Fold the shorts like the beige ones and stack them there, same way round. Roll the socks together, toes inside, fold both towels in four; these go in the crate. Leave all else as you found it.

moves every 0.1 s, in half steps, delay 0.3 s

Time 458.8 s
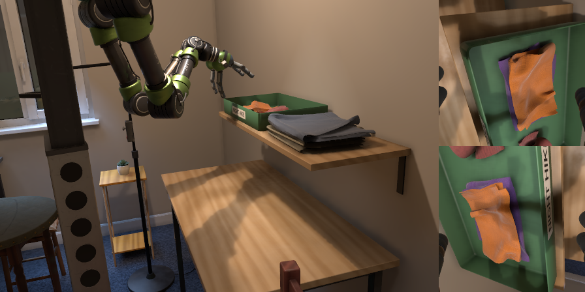C516 R513543639547587513414549485126t500425645i512573646m488573647e450546557 L505543681547587513588452502126t500574646i512426646m488427646e410554629

R439518481501506505500 L449516500501504505500
R444520481501506505500 L452518500501504505500
R447522483501506505500 L454520499501504505500
R453520484501506505500 L459522499501504505500
R460520486 L463520499501504505500
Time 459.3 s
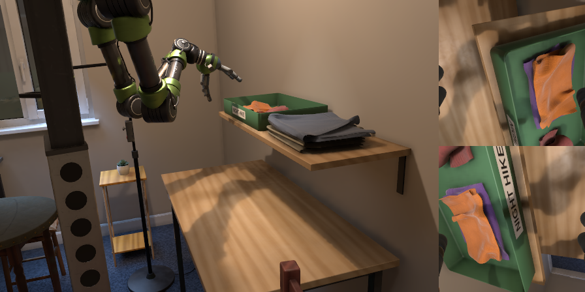C516 R499546635545589513412546489126t500425645i512574646m488574647e445548554 L493546682545589512589455498126t500575645i512426647m488426647e404556627

R474514489501502503500 L477512500
R487508495501502503500
R498500496
R499498497
hold
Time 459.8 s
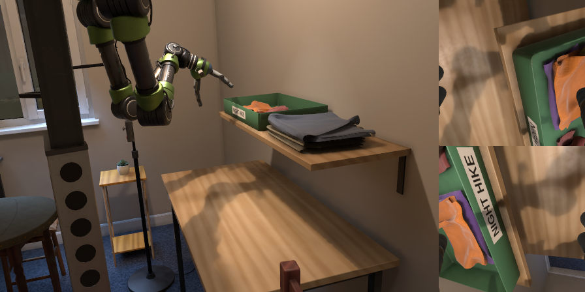C516 R490550633542590512410543492126t500425645i512574646m488574647e441550550 L485550683542590512591458495126t500575645i512426647m488426647e400557624

hold
L498498496
hold
R498498496 L496498495
hold
hold
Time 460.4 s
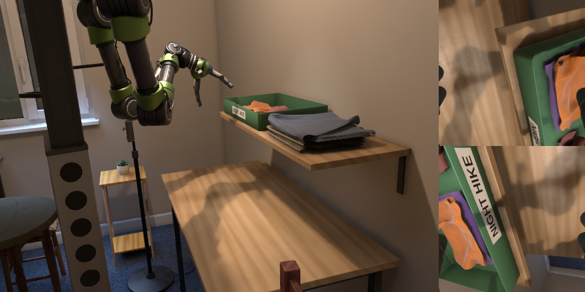C516 R490550633542590512410543493126t500425645i512574646m488574647e441550551 L485550683542590512591458495126t500575645i512426647m488426647e399557624

hold
hold
hold
hold
hold
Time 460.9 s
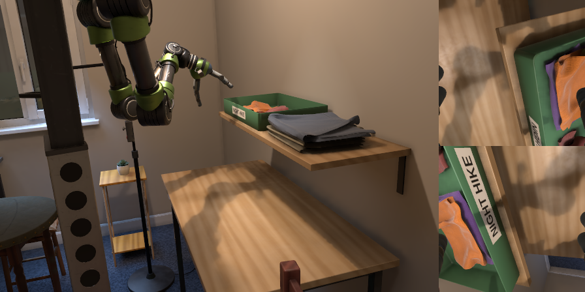C516 R490550633542590512410543493126t500425645i512574646m488574647e441550551 L485550683542590512591458495126t500575645i512426647m488426647e399557624

hold
hold
hold
hold
hold
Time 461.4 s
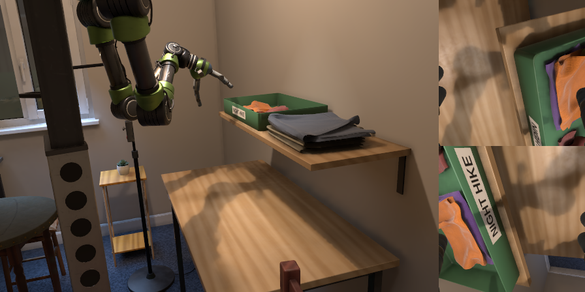C516 R490550633542590512410543493126t500425645i512574646m488574647e441550551 L485550683542590512591458495126t500575645i512426647m488426647e399557624

done
